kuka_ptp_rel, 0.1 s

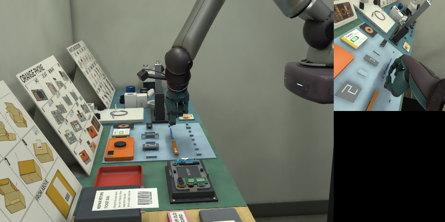R joints -5 49 5 101 130 -48 -42, 515 -21 49, 0 10 -100, 1 -100 -10, 1, tips 18 34 106, 19 56 108, 7 45 67, -10 41 59, -22 40 54. Torso joints 720. Base. Camera 589 1148 406, -5 -97 -25, -100 6 -2

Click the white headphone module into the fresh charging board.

PTP_REL {A1 -2.70, A2 0.83, A3 1.06, A4 -1.80, A5 1.36, A6 -2.31, A7 1.52}
GRIP(0.4)
